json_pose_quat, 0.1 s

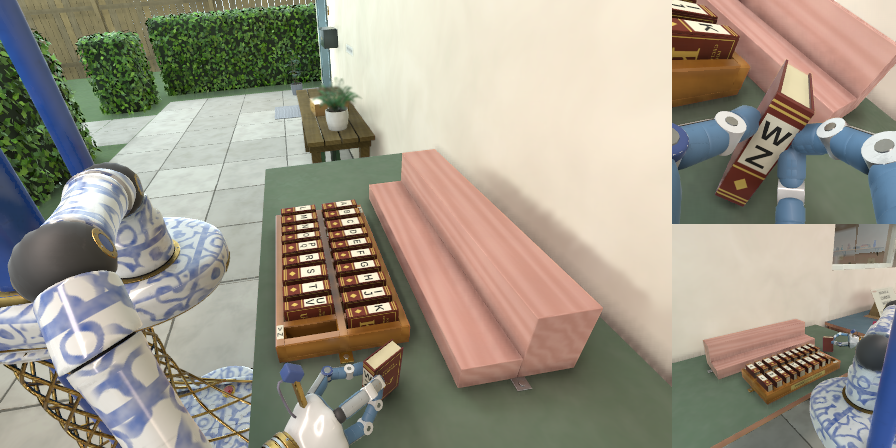R 495 -355 937, 80 58 -11, 59 -81 -3, 16, tips 0 -24 146, 7 10 142, -7 10 142. Base. Camera 430 -666 1430, 8 83 -55, 99 -14 -7
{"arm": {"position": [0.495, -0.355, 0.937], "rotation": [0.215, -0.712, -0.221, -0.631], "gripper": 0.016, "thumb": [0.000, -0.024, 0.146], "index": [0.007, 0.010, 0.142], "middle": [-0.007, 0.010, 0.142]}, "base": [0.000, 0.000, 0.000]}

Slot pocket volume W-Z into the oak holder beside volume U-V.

{"arm": {"position": [0.487, -0.345, 0.958], "rotation": [0.225, -0.764, -0.240, -0.555], "gripper": 0.001, "thumb": [0.000, -0.001, 0.135], "index": [0.005, -0.007, 0.136], "middle": [-0.006, -0.007, 0.137]}}
